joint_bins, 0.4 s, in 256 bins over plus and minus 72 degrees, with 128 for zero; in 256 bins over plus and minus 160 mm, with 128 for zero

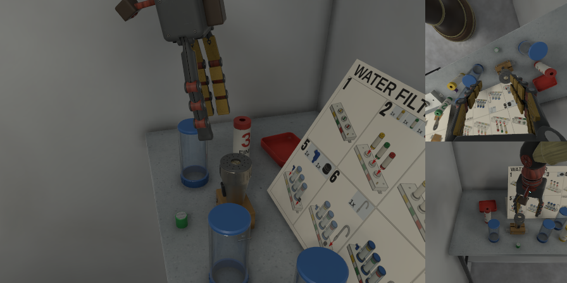R joints -17 12 45 67 -13 54 69, 659 145 229, 10 -16 -98, 70 71 -4, 72. Torso joints 260. Camera 397 -246 474, 48 70 -53, 82 -57 -1

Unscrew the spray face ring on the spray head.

135 144 122 115 144 135 161 139 128
